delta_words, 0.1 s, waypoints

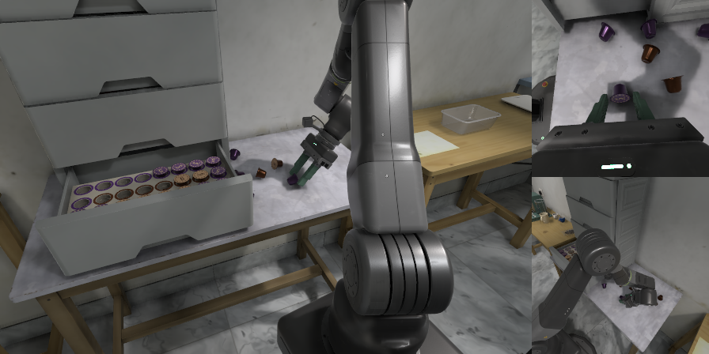R 89 513 744, -58 79 -21, -34 0 94, 45. Base. Camera 536, 0 57 82, 100 1 0

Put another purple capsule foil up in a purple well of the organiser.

R right 0 tipaway 0 close 10 B500500500
